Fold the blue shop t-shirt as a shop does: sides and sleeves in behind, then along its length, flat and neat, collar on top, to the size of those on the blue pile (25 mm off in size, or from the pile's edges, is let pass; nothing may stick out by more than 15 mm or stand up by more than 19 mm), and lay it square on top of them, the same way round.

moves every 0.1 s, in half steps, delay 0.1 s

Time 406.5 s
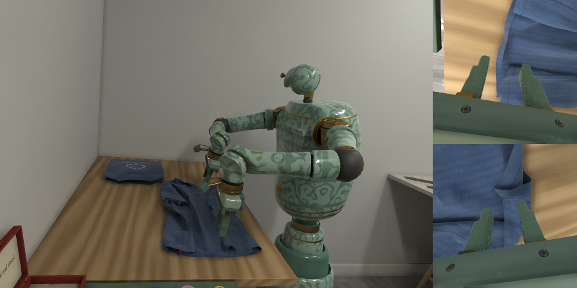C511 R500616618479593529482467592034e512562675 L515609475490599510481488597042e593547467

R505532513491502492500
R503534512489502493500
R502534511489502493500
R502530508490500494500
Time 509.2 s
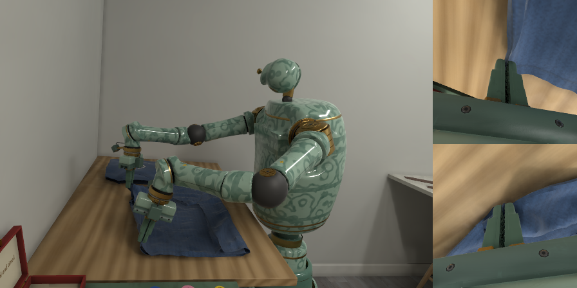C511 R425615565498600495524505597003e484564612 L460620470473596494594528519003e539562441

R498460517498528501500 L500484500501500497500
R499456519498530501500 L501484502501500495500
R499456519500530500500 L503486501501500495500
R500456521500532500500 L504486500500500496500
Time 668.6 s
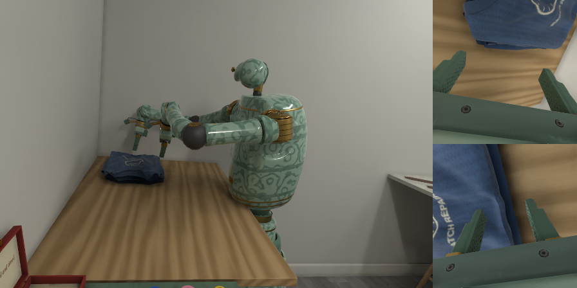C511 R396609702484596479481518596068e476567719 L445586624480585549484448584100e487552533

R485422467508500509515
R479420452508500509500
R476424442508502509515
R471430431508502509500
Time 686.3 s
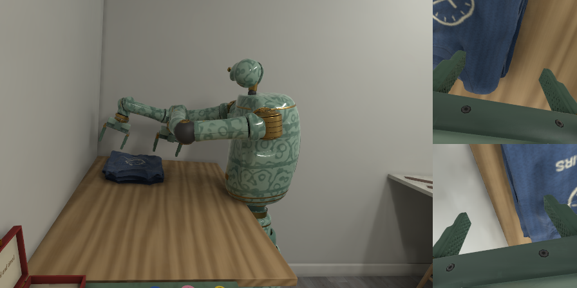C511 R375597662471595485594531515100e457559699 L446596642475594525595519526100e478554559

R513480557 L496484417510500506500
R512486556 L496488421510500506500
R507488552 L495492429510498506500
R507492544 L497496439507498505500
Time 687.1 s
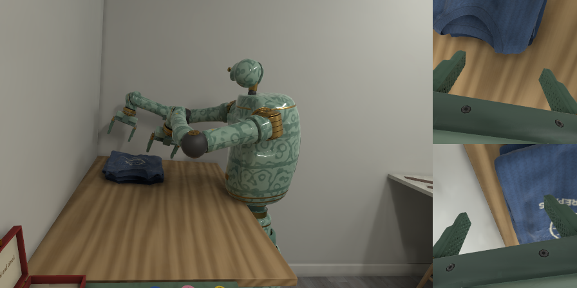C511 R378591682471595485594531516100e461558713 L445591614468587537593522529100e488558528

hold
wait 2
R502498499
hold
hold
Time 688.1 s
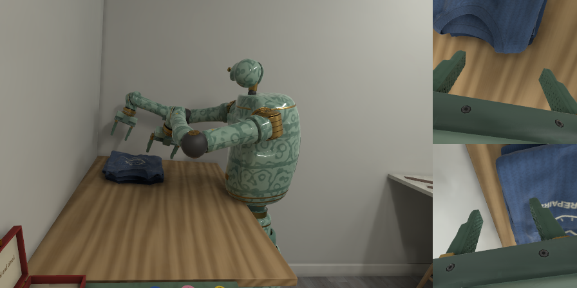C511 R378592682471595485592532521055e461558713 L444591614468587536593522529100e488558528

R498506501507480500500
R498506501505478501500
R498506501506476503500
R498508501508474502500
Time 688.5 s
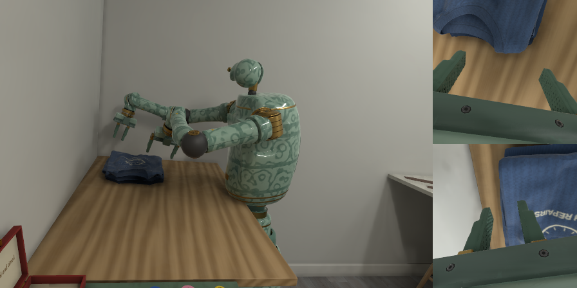C511 R378593682473595485588531537034e460558712 L444591614468587536593522529100e488558528

R498508501508474502500
R497508502508474502500
R498508501510472501500
R498508501511470503500
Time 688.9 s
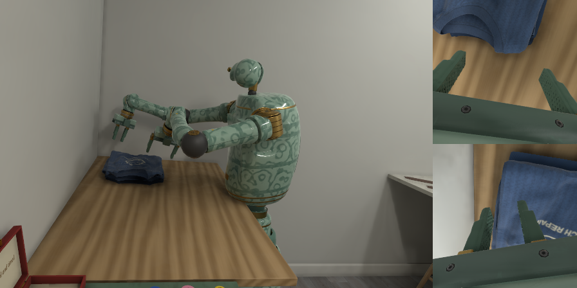C511 R377595683474596486578529556034e459558710 L444591614468587536593522529100e488558528

R498510501509470504500
R498512501508470502500
R497510502510470501500
R496508500511468503500
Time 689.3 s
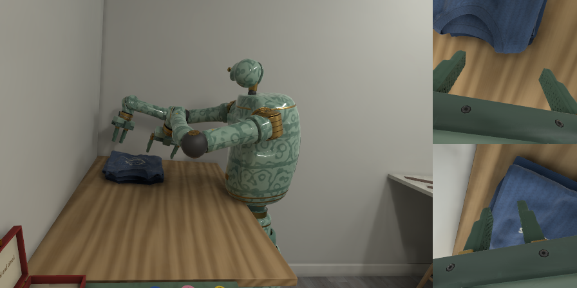C511 R376598683475596487565526572034e459558708 L445591614468587536593522529100e488558528

R497510499511468503500
R500510500511470503500
R498510501511470503500
R498512501510468501500
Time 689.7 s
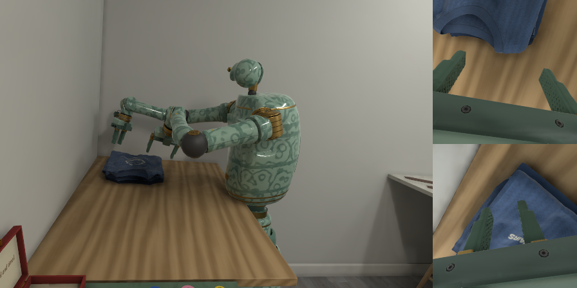C511 R375600683476597490543520588034e458558706 L444591614468587536593522529100e488558528

R500510500508470502500
R500510500508470502500
R498510501508472502500
R498508501509472504500
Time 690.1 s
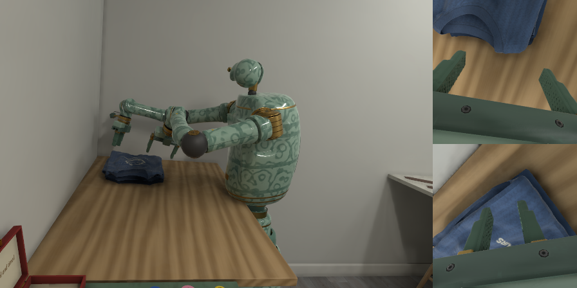C511 R375603683477597491521514597034e458559705 L445591614468587536593522529100e488558528

R500508500509474504500
R500508500508474502500
R500508500507476500500
R500506500507478500500
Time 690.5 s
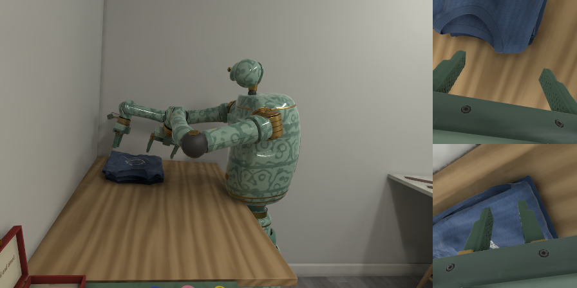C511 R375605683477597493501507600034e458559704 L445591614468587536593522529100e488558528

R500506500508480502500
R498506501506480503500
R500506500505482501500
R500506500504486500500
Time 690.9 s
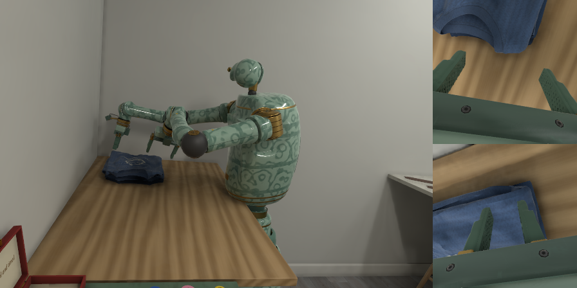C511 R374607683477597494485502599034e458560703 L445591614468587536593522529100e488558528

R500516500503492501500
R500526500
R503530501
R503526501
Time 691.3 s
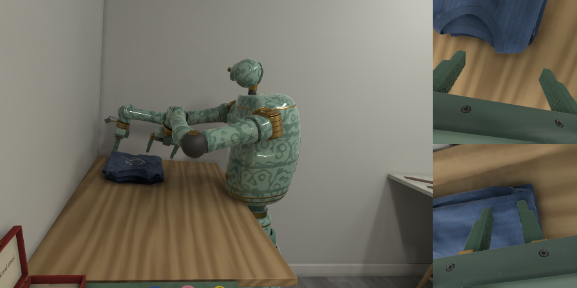C511 R374611683477597495480500598034e458561702 L444591614468587536593522529100e488558528

R500516500
R500504500
hold
hold
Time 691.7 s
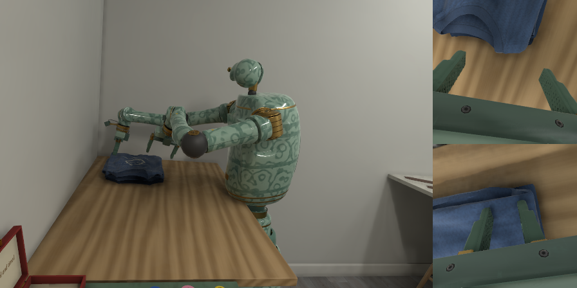C511 R374614683477597495480500598034e458562701 L444591614468587536593522529100e488558528

hold
R502500499
R502504499
R500508500
R500510500
R502510499
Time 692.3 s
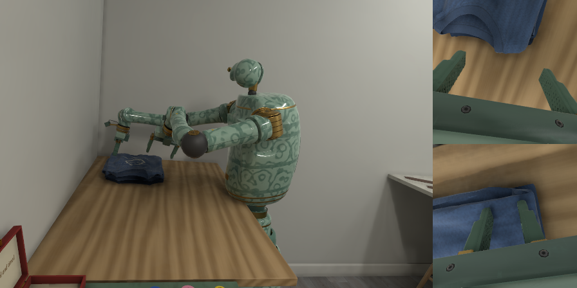C511 R374615683477597495481500598034e458562701 L445591614468587536593522529100e488558528

R502510499
R502510499
R500512500
R501512502
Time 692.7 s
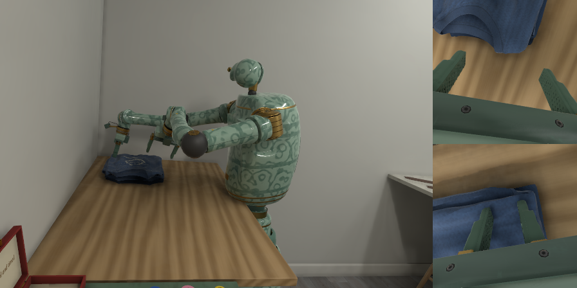C511 R374618683477597495481500598034e458563700 L445591614468587536593522529100e488558528

R501510502
R501510502
R502510499
R502510499
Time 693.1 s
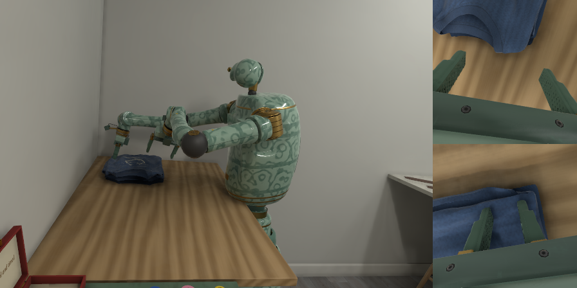C511 R374620683477597495481500598034e458564700 L445591614468587536593522529100e488558528

R502508499
R500508500
hold
L500498500
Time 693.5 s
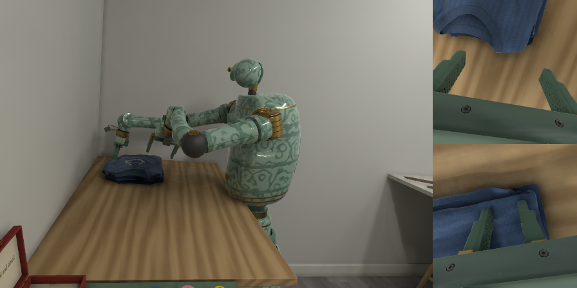C511 R374622683477597495481500598034e458564699 L445591614468587536593522529100e488558528

hold
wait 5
R503494501
R501484502503500501500
R501474502
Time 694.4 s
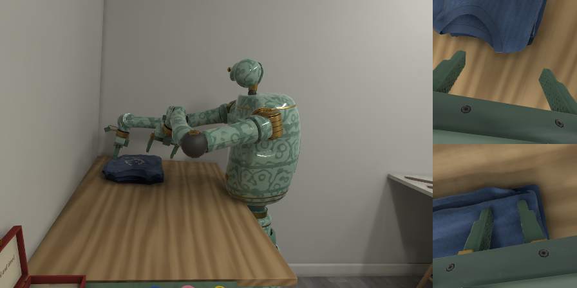C511 R374622683477597495481500598034e458564699 L444591614468587536593522529100e488558528

R500464500
R500456500
R502452499500500500540
R502452499500500500540
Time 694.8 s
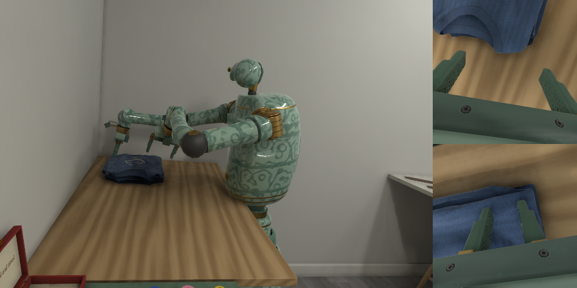C511 R374615683476597496481499598034e458563701 L444591614468587536593522529100e488558528

R502454499497500499540
R502450496497500499525
R504444495498500501500e500476516
R509436492497500502500e500478521
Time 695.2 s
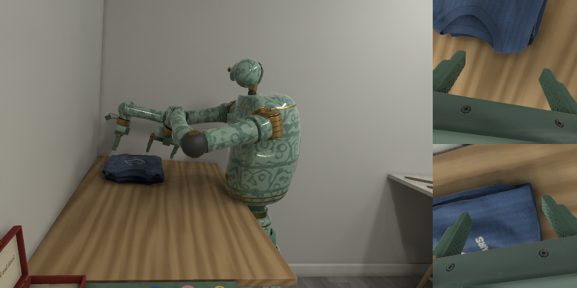C511 R374605683476597495481501598100e457559703 L444591614468587536593522529100e488558528

R515434489497500502500
R517434485497500502500
R522438482
R526442480497500499500
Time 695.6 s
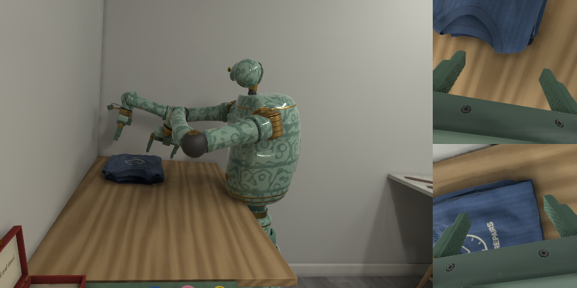C511 R376592681475596493481502598100e458555707 L444591614468587536593522529100e488558528

R528448477496500500500
R526460478
R522470482
R512482488
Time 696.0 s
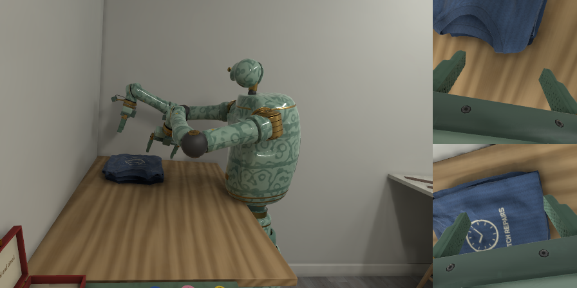C511 R382580676474596491481504598100e458553710 L444591614468587536593522529100e488558528

hold
R502498499
hold
R502500499498500501470
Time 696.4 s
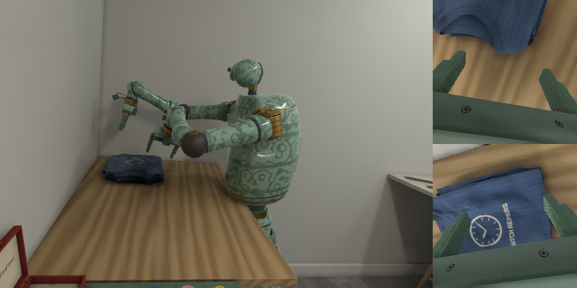C511 R384578675474596491481504598100e458552710 L444591614468587536593522529100e488558528

R502508487
R503518473501500502500
R502526460
R502530452
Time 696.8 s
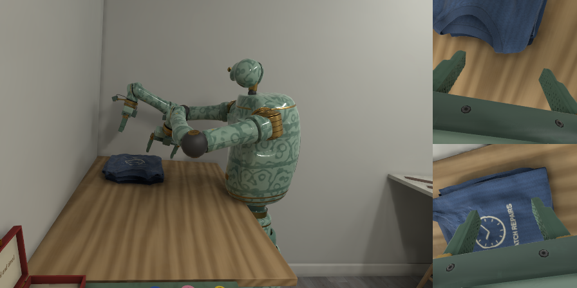C511 R384580671473596491481504598070e458553709 L444591614468587536593522529100e488558528

R502532448502500499500
R505534444503498501500
R503538438
R504540435501500502500
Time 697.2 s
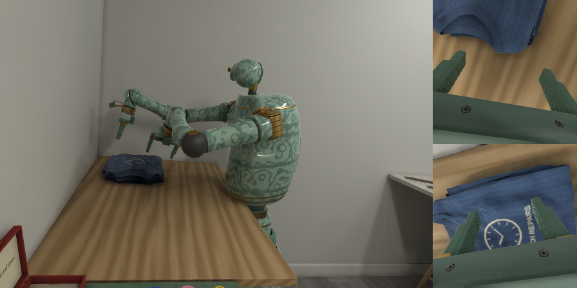C511 R385588659473596492480503598070e457557703 L444591614468587536593522529100e488558528

R503538433
R502540436503500501500
R502542443
R503546450
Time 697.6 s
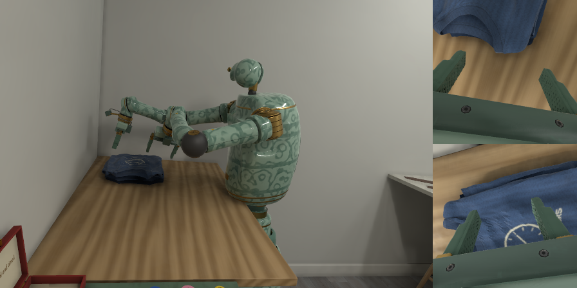C511 R385597645473596493480501598070e456560693 L444591614468587536593522529100e488558528

R503546461501500502500
R502546471
R502544480
R502540487
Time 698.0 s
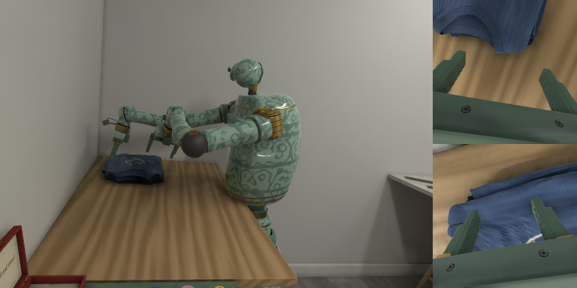C511 R385607637473596494480501598070e457564686 L444591614468587536593522529100e488558528

R501534495
R501530497
R502526499
R502522499
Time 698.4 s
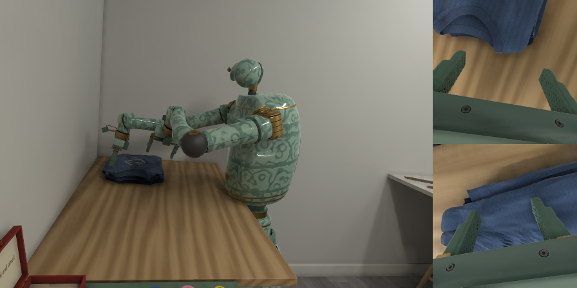C511 R385615636473596494480501598070e458567684 L444591614468587536593522529100e488558528

R501518502
R501516502
R501512502
R502508499
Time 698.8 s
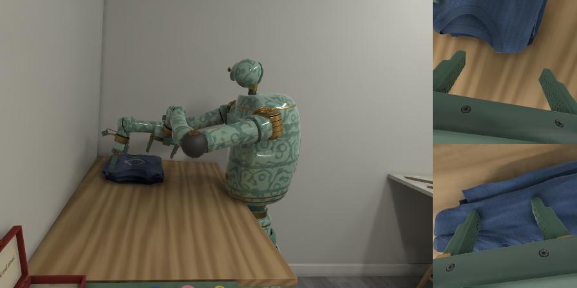C511 R385619636473596494480501598069e458568683 L444591614468587536593522529100e488558528

R500504500
R497500499
R493498500
R492500498
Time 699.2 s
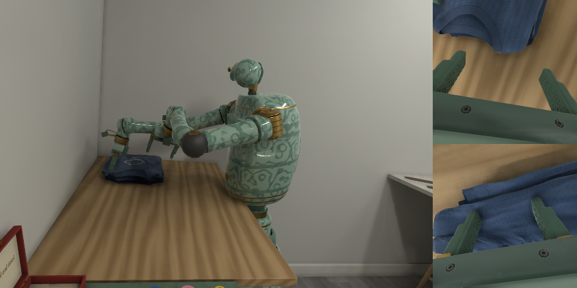C511 R385620636473596494480501598070e458569682 L444591614468587536593522529100e488558528

R492500498
R492498498
R493498500
R496498500
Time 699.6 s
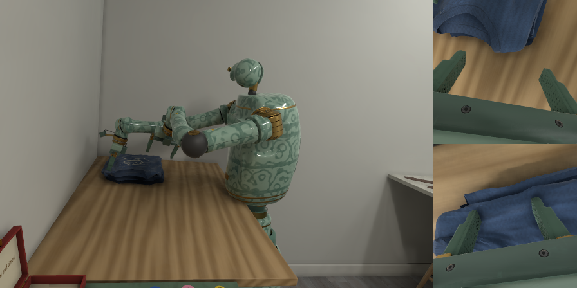C511 R383620635473596494480501598070e458567680 L444591614468587536593522529100e488558528

hold
hold
R500500500
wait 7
R499498498503500501500
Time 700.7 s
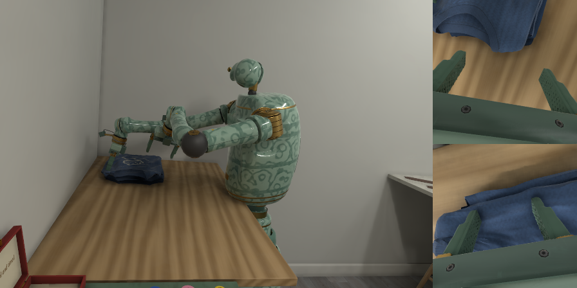C511 R382620635473596494480501598070e458567679 L444591614468587536593522529100e488558528

R496498498
R495496499
R496496500
R496492500
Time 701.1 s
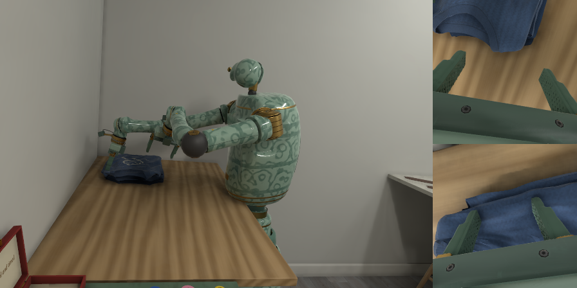C511 R381619635473596495480499598070e458566677 L444591614468587536593522529100e488558528

R499486498
R502476499
R505468501
R512462505
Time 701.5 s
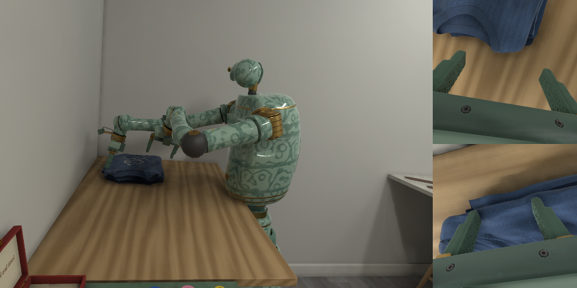C511 R381616635472596495480499598070e457565677 L444591614468587536593522529100e488558528

R516462507499500498486
R517468525501500495500
R516476548502500492500
R519486568502500487500
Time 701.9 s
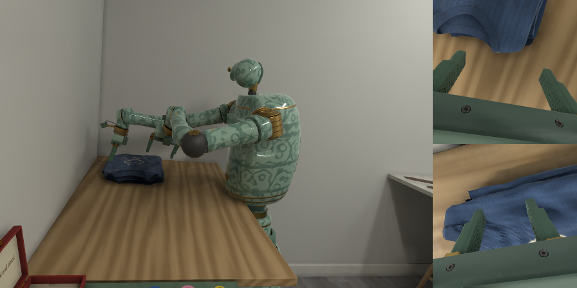C511 R384608639474597496480499598056e457564683 L444591614468587536593522529100e488558528

R519494577501500486500
R519502572502500487500
R516510560503500489500
R513522539
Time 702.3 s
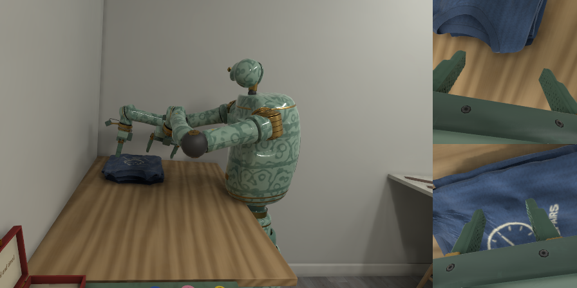C511 R388608654483598497480500598056e457565694 L444591614468587536593522529100e488558528

R509528520
R504532507
R501532502
R502528499
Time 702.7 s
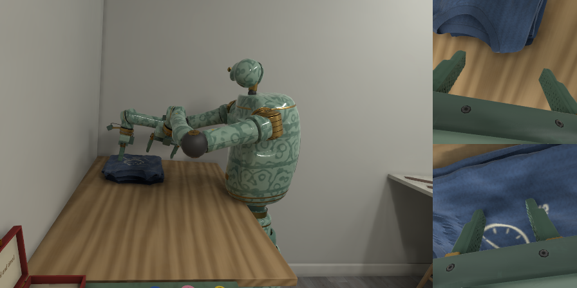C511 R389614658485599497480500598056e459568697 L444591614468587536593522529100e488558528

R502524499
R503522501
R500518500
R500514500
